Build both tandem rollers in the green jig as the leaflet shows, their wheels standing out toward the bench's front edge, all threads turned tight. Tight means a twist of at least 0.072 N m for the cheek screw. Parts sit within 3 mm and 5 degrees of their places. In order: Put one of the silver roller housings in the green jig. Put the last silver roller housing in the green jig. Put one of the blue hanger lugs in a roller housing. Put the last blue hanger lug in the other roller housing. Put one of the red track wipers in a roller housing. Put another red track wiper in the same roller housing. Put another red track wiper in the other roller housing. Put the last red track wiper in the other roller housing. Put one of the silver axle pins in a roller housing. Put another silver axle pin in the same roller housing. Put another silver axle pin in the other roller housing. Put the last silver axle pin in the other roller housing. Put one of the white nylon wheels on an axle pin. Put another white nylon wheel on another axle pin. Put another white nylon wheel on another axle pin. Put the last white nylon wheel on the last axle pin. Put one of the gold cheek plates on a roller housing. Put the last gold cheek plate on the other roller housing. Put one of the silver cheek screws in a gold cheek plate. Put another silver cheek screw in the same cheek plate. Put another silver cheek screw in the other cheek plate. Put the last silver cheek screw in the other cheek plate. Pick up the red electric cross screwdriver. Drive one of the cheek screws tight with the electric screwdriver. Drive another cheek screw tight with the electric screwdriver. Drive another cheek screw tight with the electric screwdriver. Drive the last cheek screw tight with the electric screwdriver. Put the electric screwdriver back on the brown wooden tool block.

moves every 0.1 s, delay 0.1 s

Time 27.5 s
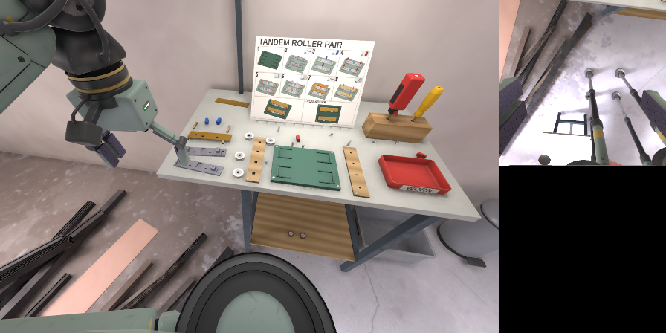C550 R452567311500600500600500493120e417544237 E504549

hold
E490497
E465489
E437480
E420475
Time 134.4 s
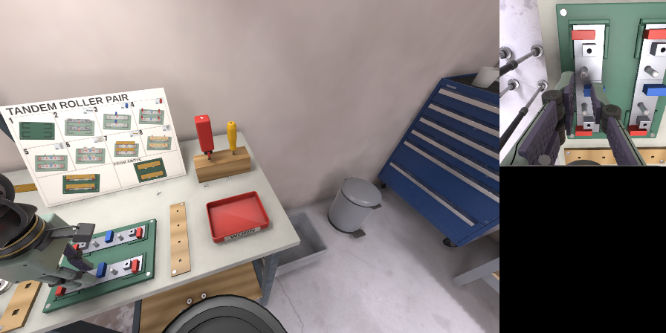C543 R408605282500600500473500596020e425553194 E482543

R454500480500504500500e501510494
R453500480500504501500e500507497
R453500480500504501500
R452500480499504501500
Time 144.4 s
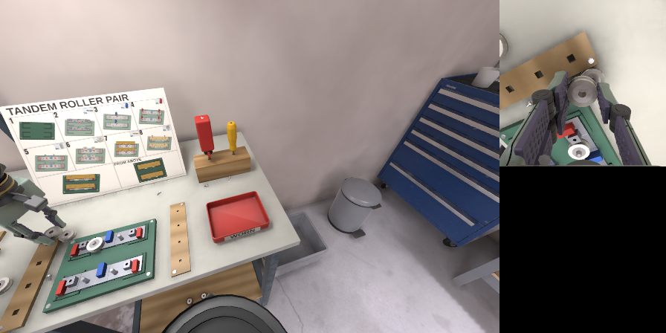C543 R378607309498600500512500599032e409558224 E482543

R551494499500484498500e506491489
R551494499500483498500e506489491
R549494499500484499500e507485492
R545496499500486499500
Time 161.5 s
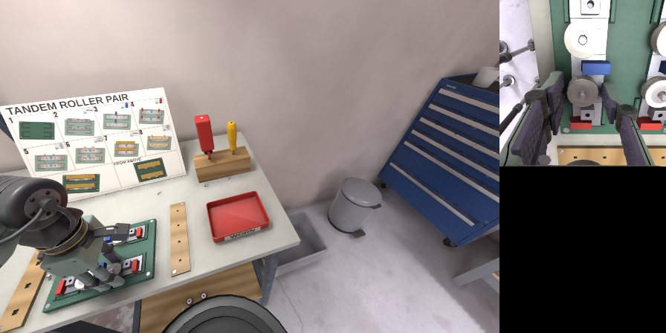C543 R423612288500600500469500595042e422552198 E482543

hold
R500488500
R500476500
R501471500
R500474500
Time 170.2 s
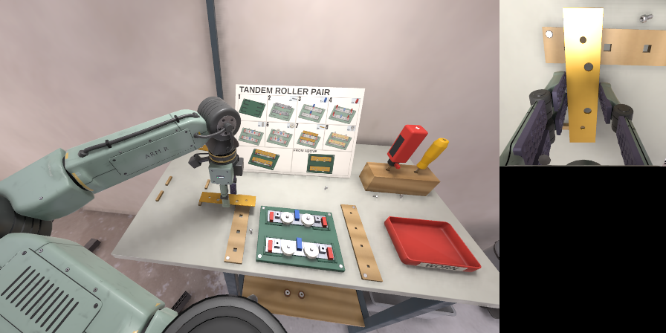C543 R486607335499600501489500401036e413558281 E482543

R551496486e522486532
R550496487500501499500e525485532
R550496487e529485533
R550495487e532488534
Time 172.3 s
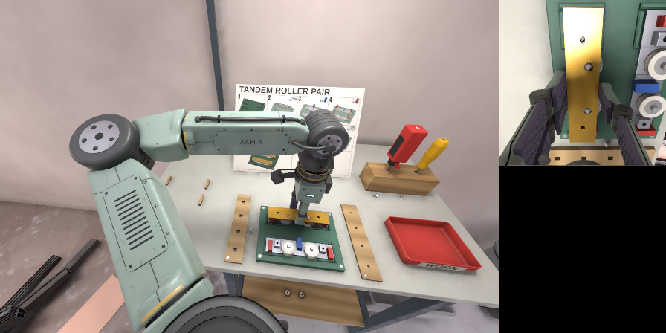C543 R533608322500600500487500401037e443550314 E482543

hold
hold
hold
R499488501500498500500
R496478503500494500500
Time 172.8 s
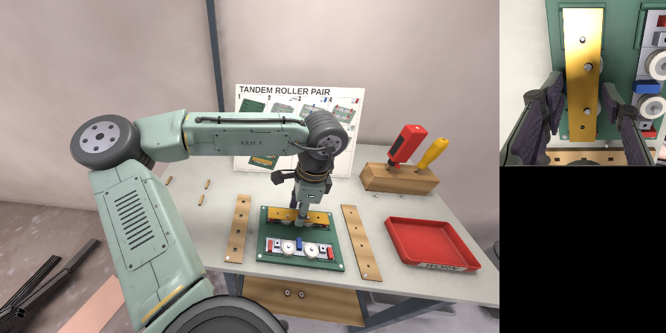C543 R533608323500600500487500401044e443550315 E482543

R490478509500484500500
R483485515500474500500e487500490
R476492521500462500500e483503487
R471498525500454500505e481496481
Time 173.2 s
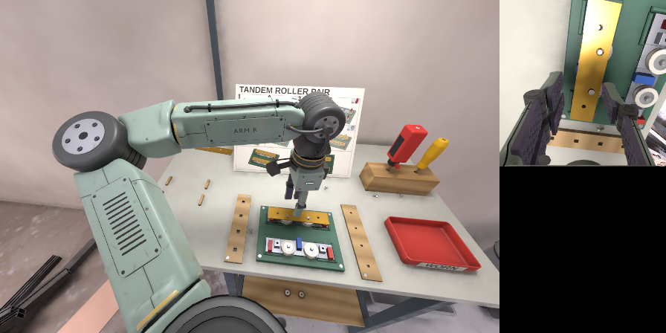C543 R529600326500600500509500400044e440548311 E482543

R468500526499451500500e482499482
R468500527500450500500e483504485
R469501527500450501500e487499485
R469501527500450501500e489495485
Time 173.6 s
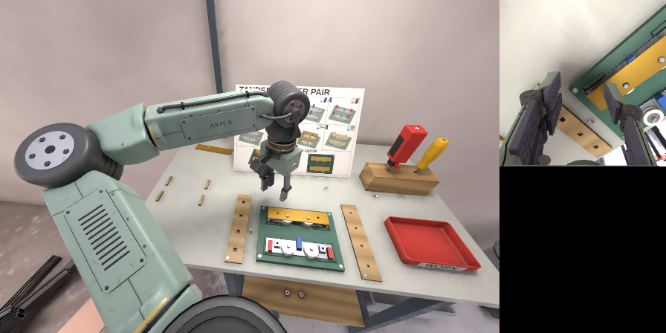C543 R514600338501600499578499437049e431548302 E482543

R468500527500449501500e489503489
R468500527500449500500
R468500527500450500500
R468499528500449501500e495497492
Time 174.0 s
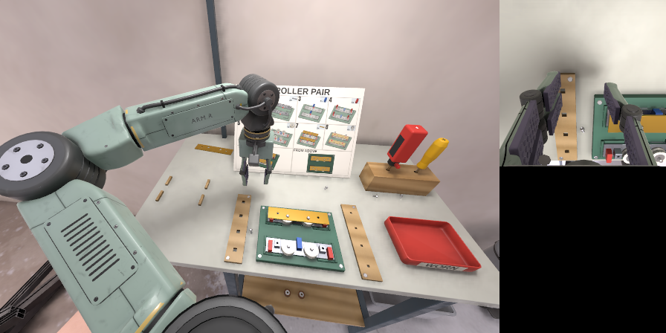C543 R503600348501600499600499497049e428548299 E482543

R469500527500450501500e495505497
R468501528500450501500e497501497
R468501528500453501500e500494496
R468499530501456501500e503491498
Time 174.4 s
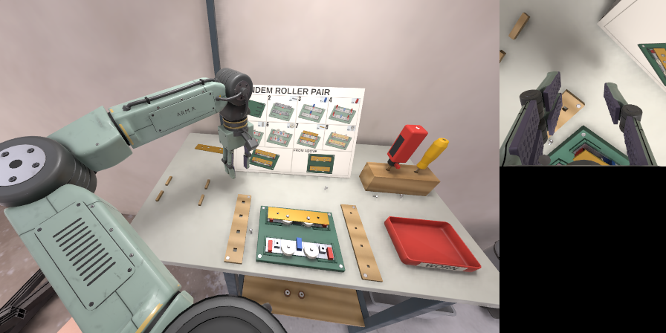C543 R489600360501600499576500565049e426549297 E482543

R469500533501465500500e504496503
R470500537501475500500e507500510
R470501540500486501500e511504516
R470500544500493501500e515507522
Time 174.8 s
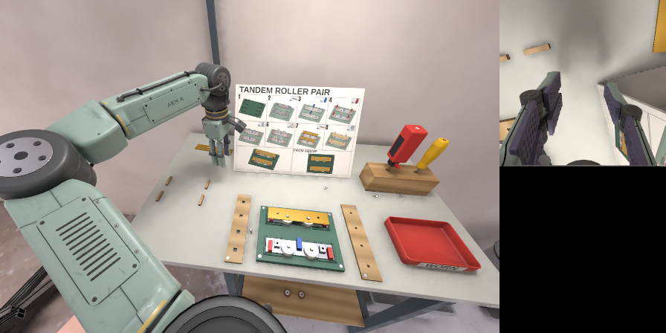C543 R476600374501600499533500594049e428547298 E482543

R471500546e518510525
R472500548e523511528
R476501549e530512531
R483502548e538511534
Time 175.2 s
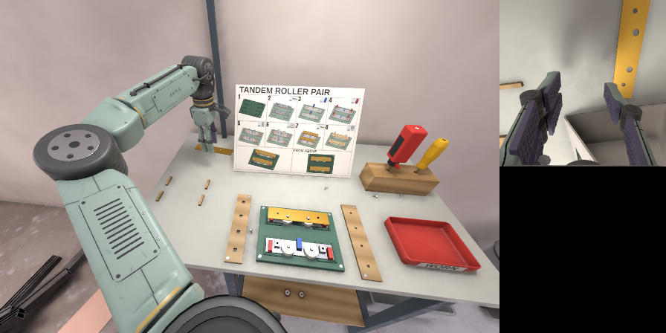C543 R462600396501600498526501597049e439552313 E482543

R495511538
R506521525
R507529512
R503531504
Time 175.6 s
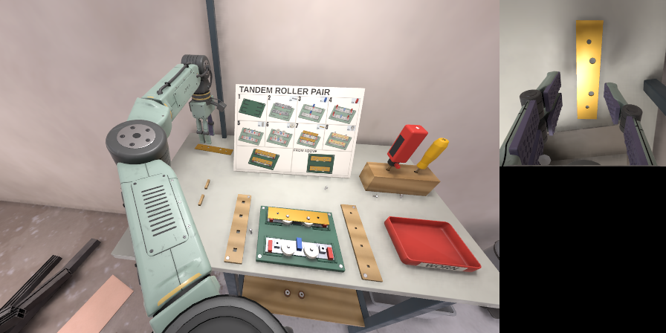C543 R459604409501600498526501596049e449556321 E482543

R500521501
hold
R501500500
hold
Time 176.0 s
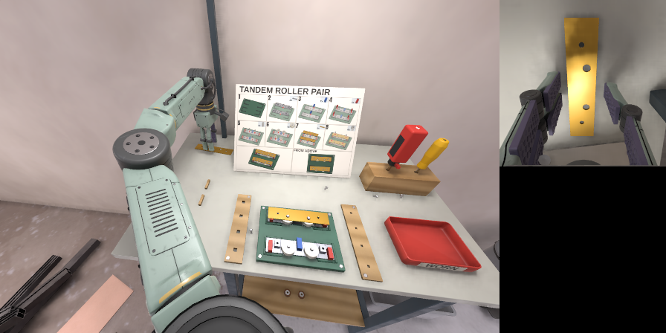C543 R460613410501600499527501596049e448561322 E482543

R500501500
R499505500501500500500
R499509499
R498511499501499501500
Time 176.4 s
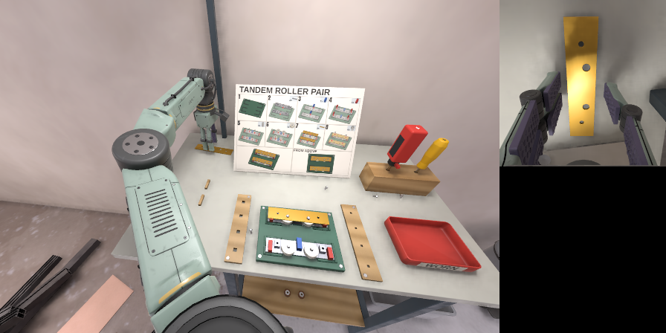C543 R460614410500600500527500596049e447561321 E482543

R499510500
R500506500500500500500
hold
hold
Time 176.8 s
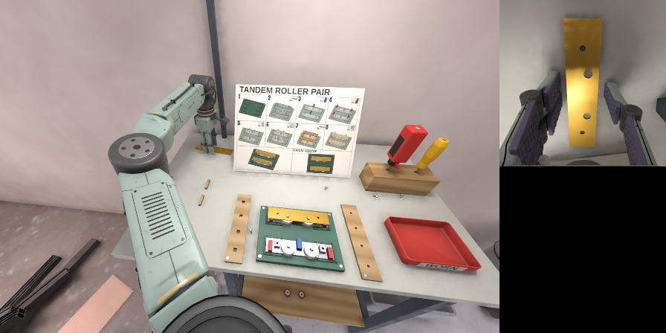C543 R460617410500600501526499596049e446563321 E482543

R500501500500500500477
hold
hold
hold
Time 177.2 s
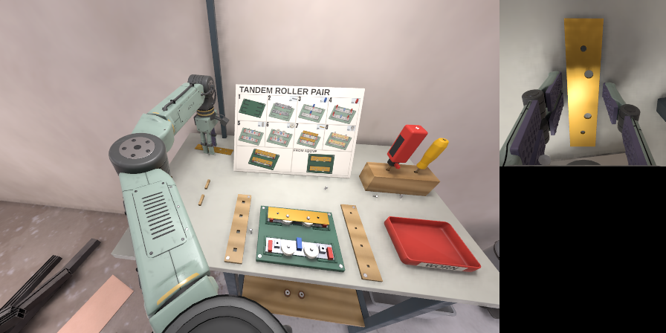C543 R460617410500600500526500596039e446563321 E482543

R501502501
hold
hold
hold
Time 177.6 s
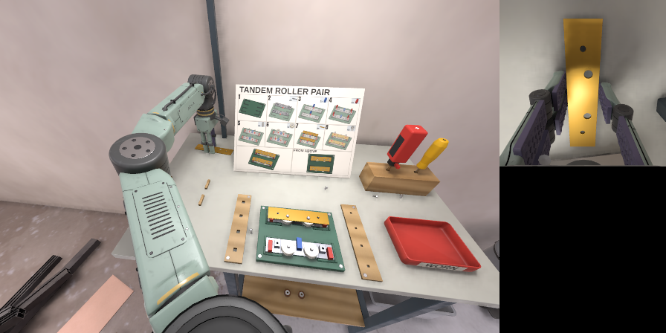C543 R460617410500600500526500596036e446563321 E482543

R501483501e504488499
R500465500500501500500
R499457494500507500500
R498464487500515500500
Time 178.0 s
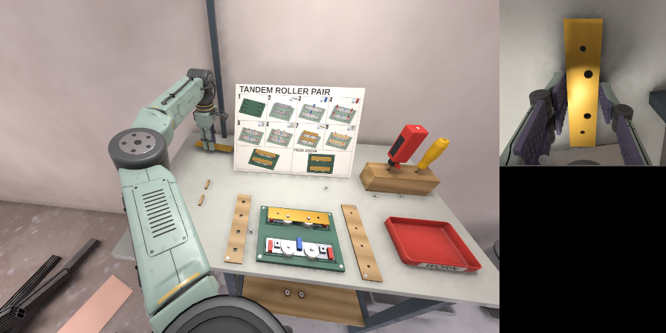C543 R460608410500600500528500596036e447557320 E482543

R497479476500525500500
R499489467500533500500e469489473
R505496460500534500500e467491469
R514498456499532500500e470493469
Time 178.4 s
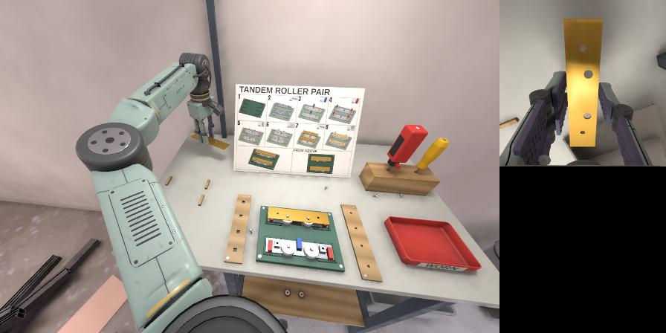C543 R459600401500600501557499582036e439553313 E482543

R524500455499526500500e476496474
R531501455499521500500e481496477
R534501455499518499500e486497482
R535500455498517499500e489497484
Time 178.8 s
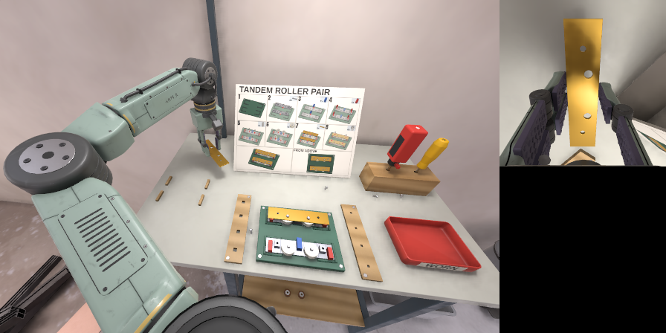C543 R468600382499600502585500553036e428550301 E482543

R536500455499517499500e491497486
R536500455499517500500e493497489
R536500455499517500500e495498492
R535500456499517499500e497499495
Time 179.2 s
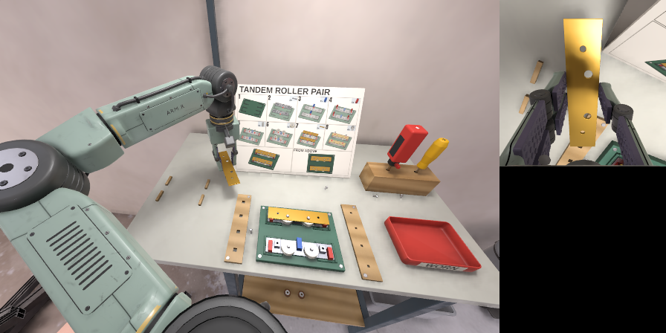C543 R483600363499600502595500530036e424549294 E482543

R536500456499517499500e499500498
R535500457499518500500e501499501
R535500457499523500500e503501505
R534500458499529500500e505503509
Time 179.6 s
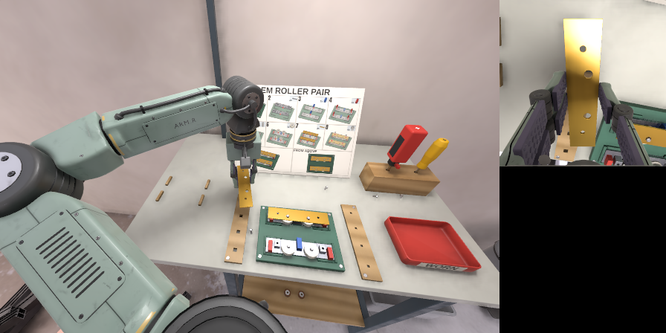C543 R497600344499600502600501505036e423548293 E482543

R534500459499537500500e507507515
R533500461498543500500e510510520
R532500462498547500500e513513524
R531500463499550500500e517514527
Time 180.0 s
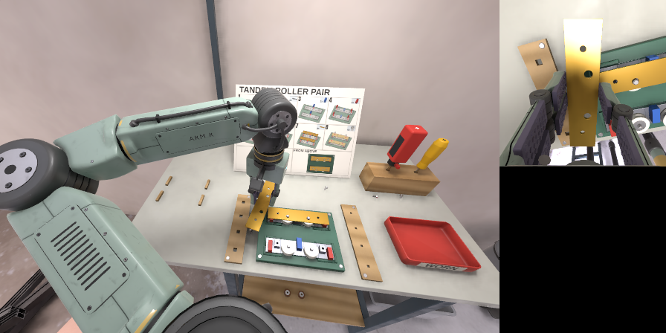C543 R511600327499600501589501455036e426550298 E482543

R532500463499551500500e521512530
R531500463499551500500e527512532
R529501465499548500500e529511531
R525502469499542500500e528509527
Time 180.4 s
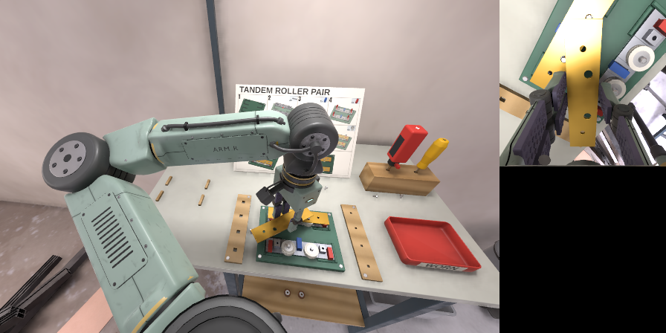C543 R525601309499600501527501404036e439556314 E482543

R518505479499530500500
R511509487499519500500
R505511494500508500500
R501512498500502499500
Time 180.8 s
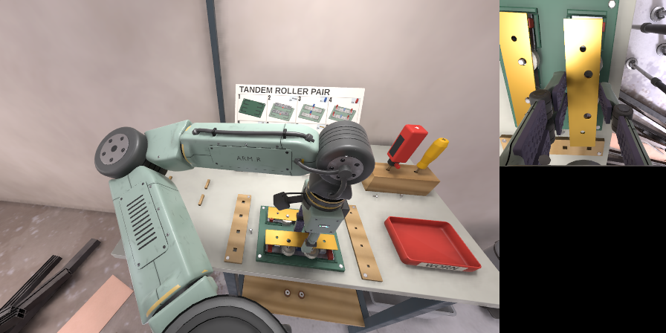C543 R532603302499600501489500401036e445558319 E482543

R500508500
hold
hold
hold
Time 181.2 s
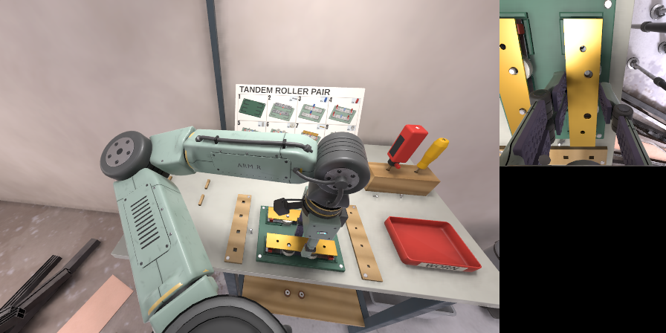C543 R532606301500600501487501401036e445561320 E482543

R501500500
R502501501
R501502501
R500503501
R500504500
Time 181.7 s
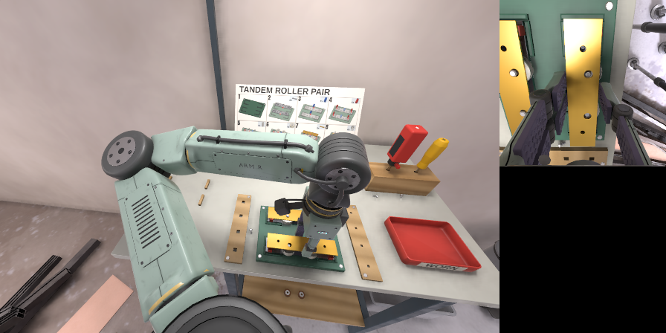C543 R533607301500600500487500401036e445561320 E482543

R500505500499500500510
R500503500499500500508
hold
hold
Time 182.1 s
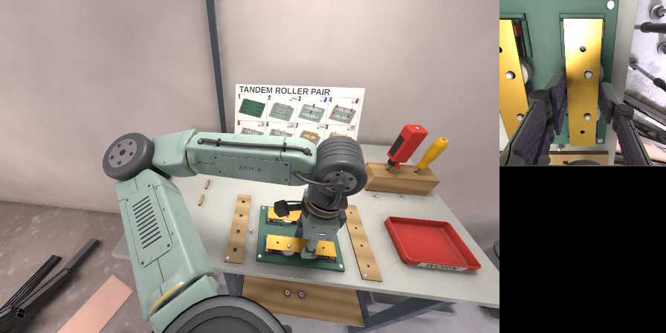C543 R533608301500600500487500401039e445562320 E482543

hold
hold
R500492500
R500483500
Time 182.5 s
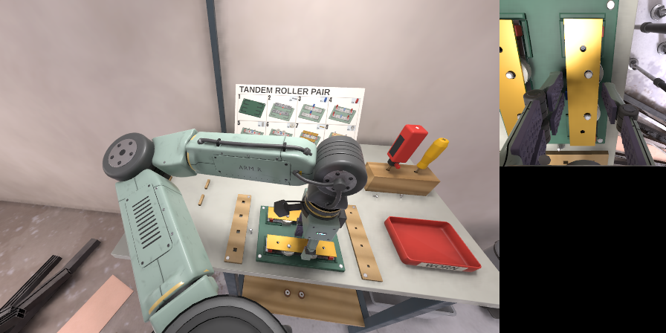C543 R532608301500600500487500401044e445562320 E482543

R500479500
R500480500
R500488500
R501496500
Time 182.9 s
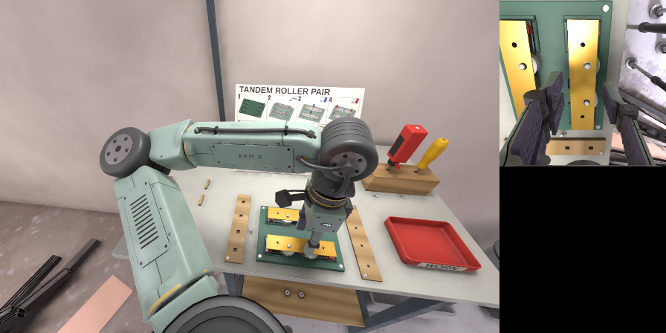C543 R533600301500600500487500401044e446559320 E482543

hold
hold
B500499499
B497496492
B493490478
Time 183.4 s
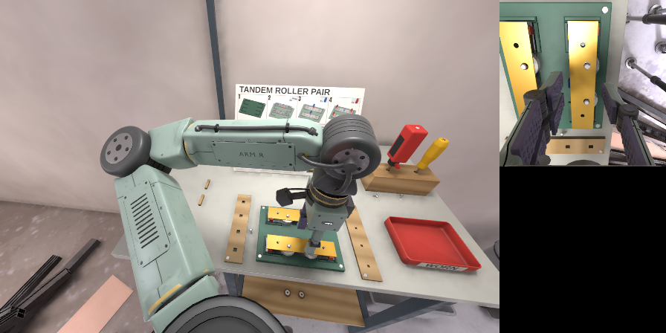C543 R533599301500600500487500401044e446558320 E482543

B488483462
B485477449
B481473439
B478470432
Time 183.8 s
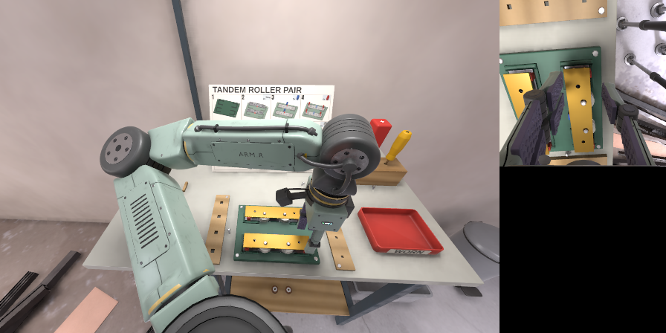C543 R533600301501600500487500401044e446558320 E482543

B477469431
B478470432
B481473438
B484477446
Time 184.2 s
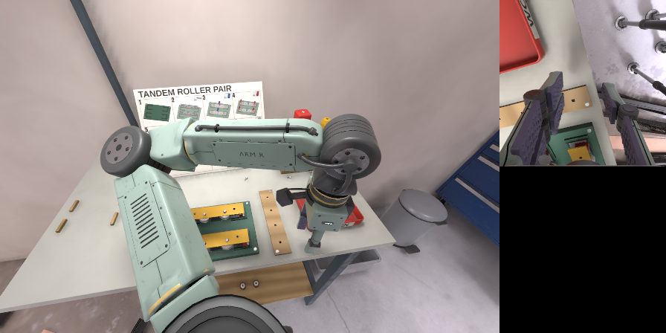C543 R533600301500600500487500401044e446558320 E482543

B488482459
B492489475
R498500500
hold
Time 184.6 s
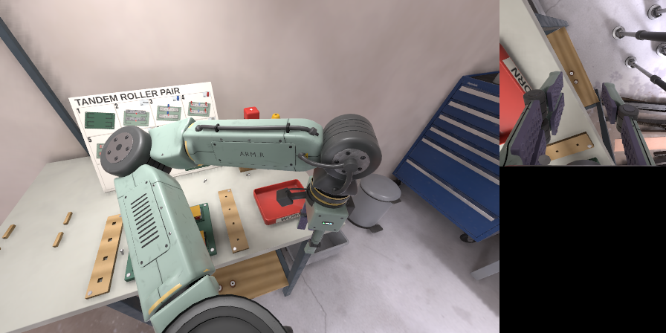C543 R533600301500600500487500401044e446558320 E482543

hold
hold
hold
R483502514500492500474e475490479
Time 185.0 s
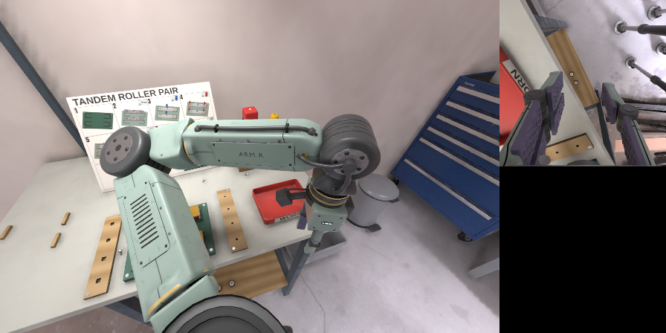C543 R533600301500600500487500401044e446558320 E482543

R466503529500483500500e457494465
R457503536500479500500e454504462
R459504535500480500500e463501463
R460504536500480501500e468492461
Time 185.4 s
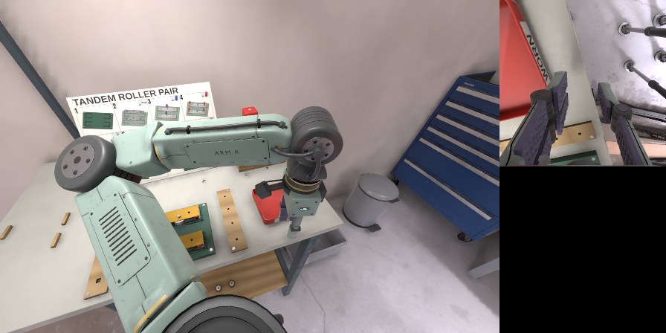C543 R521601311501600499507499400031e433558309 E482543

R459503535501479501500e474495465
R459503536501479500500e479502471
R459504536501480500500e484505477
R458504536500479501500e486504480
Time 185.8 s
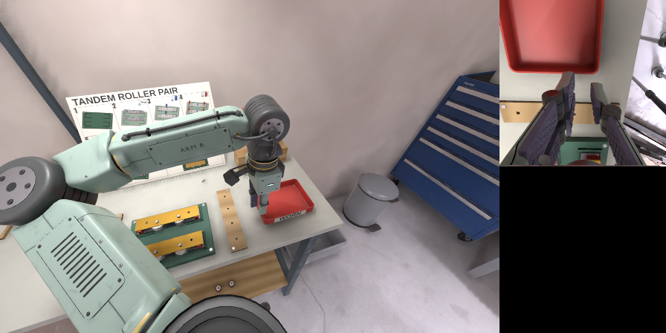C543 R504602326501600499536499407018e421557295 E482543

R459504535500479501500e489504484
R460504535501480501500e493502488
R460504535501480501500e495502491
R460503535501480501500e496503494
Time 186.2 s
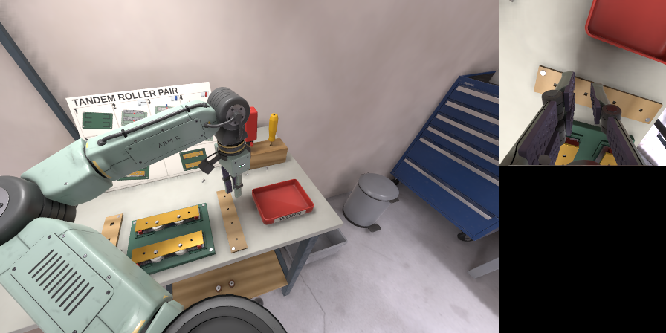C543 R487604341501600499562499422018e416559287 E482543

R460503536501480501500e498501497
R460504536501480501500
R461504534501480501500
R469509527501484500500
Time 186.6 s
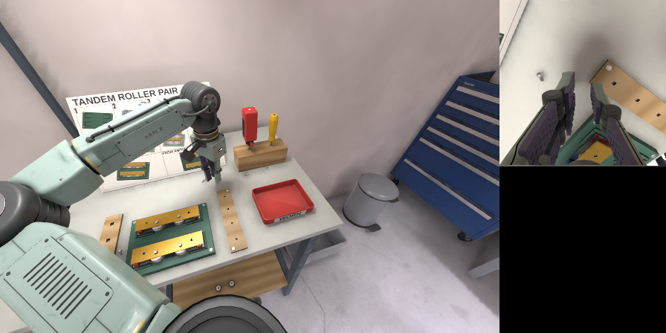C543 R469606356500600499582499443018e415560286 E482543

R479512520501489500500e502503505
R490509511500495501500
R497503504501498501500
hold
